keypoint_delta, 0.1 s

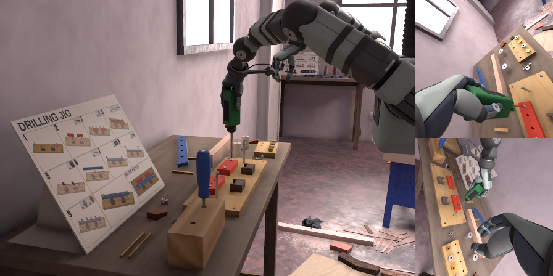R 260 146 1487, 1 100 0, -97 1 -24, 22, tips 13 22 105, 20 57 106, 6 56 106, -8 34 55. L 78 220 1340, -10 99 -5, 23 -3 -97, 33, tips 25 -16 104, 16 -64 106, 3 -60 105, -10 -55 102. Base. Camera 432, 0 23 97, 100 0 0

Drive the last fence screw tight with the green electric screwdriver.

R501500500495500498503500501t500500500i500499500m500500500r500500500 L501499500496500514503500485t496463486i501527492m500510496r500505498 B500500500
